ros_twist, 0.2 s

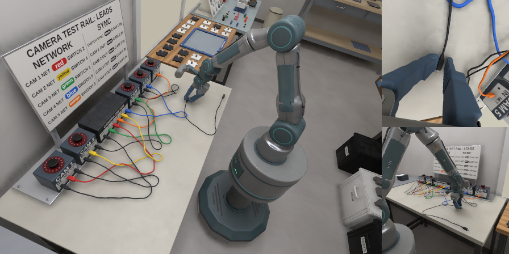R 450 -326 22, 33 -10 -94, 90 -28 34, 16. Base. Camera 615 606 842, -16 -65 -74, -98 5 17

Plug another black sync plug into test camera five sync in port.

twist: {linear: {x: 0.006, y: -0.002, z: -0.030}, angular: {x: 0.00, y: 0.00, z: 0.00}}
gripper: {position: 0.016}
cmd_vel: {linear: {x: 0.000, y: 0.000}, angular: {z: 0.00}}
